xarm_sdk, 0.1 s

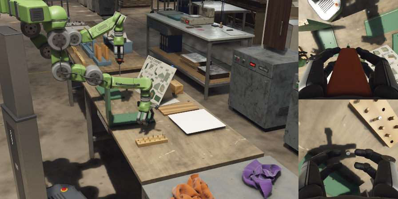R 515 -359 65, 1 -1 -100, -91 -41 0, 28, tips 18 -22 131, 18 22 131, -18 22 131, -18 -22 131. L 598 35 372, 0 0 -100, 60 80 1, 35, tips 19 25 145, 18 -26 146, -18 -25 146, -18 26 146. Base. Camera -598 -1817 988, 57 73 -39, 79 -62 0
right.set_servo_cartesian([515.5, -359.2, 64.6, -179.8, -0.4, -65.9])
right.set_gripper_position(188)
right.move_thumb(18.3, -21.9, 130.6)
right.move_index(18.4, 21.9, 131.0)
right.move_middle(-18.4, 21.8, 130.5)
right.move_ring(-18.4, -21.7, 130.5)
left.set_servo_cartesian([598.1, 35.0, 372.5, 179.7, 0.1, 143.2])
left.set_gripper_position(235)
left.move_thumb(19.4, 24.9, 145.3)
left.move_index(18.4, -26.0, 145.7)
left.move_middle(-18.4, -25.0, 145.6)
left.move_ring(-18.4, 25.6, 145.9)
base.move(0.0, 0.0, 0.0)

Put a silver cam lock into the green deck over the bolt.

right.set_servo_cartesian([515.8, -360.9, 55.3, -180.1, 0.1, -66.8])
right.set_gripper_position(139)
right.move_thumb(18.3, -20.0, 129.6)
right.move_index(18.4, 18.0, 129.5)
right.move_middle(-18.4, 18.3, 129.1)
right.move_ring(-18.4, -18.2, 129.0)
left.set_servo_cartesian([598.1, 34.9, 373.5, 179.7, 0.1, 143.2])
left.set_gripper_position(136)
left.move_thumb(18.5, -5.6, 130.8)
left.move_index(17.4, 17.0, 122.7)
left.move_middle(-19.4, 18.0, 121.6)
left.move_ring(-19.4, -16.4, 123.9)
